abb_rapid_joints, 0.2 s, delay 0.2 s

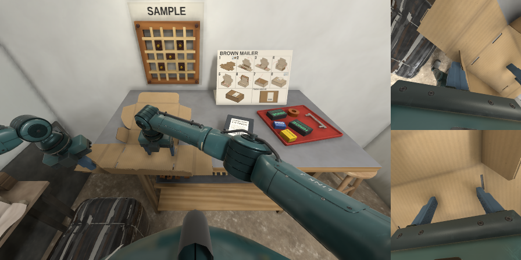R joints 68 -19 -77 44 52 -84 64, 513 140 866, 17 -1 -99, -5 -100 0, 85. L joints 54 77 -65 105 87 -69 52, 425 366 898, 14 -20 -97, 44 -87 24, 0. Torso joints 416. Base. Head 0 42. Camera 110 -1 1351, 74 0 -67, 0 -100 0
T_ROB_R: MoveAbsJ [67.8,-18.9,-76.5,43.9,51.9,-84.3,64.1], vmax, fine, tool0;
T_ROB_R: g_MoveTo 85.4;
T_ROB_L: MoveAbsJ [53.7,76.8,-65.3,104.9,87.1,-69.4,52.3], vmax, fine, tool0;
T_ROB_L: g_MoveTo 0.0;
Set_torso [416.1];
Set_base [0.0,0.0,0.0];
Set_head [0.0,42.1];

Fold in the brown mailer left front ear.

T_ROB_R: MoveAbsJ [66.7,-19.7,-77.2,41.4,51.8,-82.7,62.5], vmax, fine, tool0;
T_ROB_R: g_MoveTo 85.9;
T_ROB_L: MoveAbsJ [57.5,64.5,-63.3,92.5,94.7,-79.2,50.2], vmax, fine, tool0;
Set_torso [415.1];
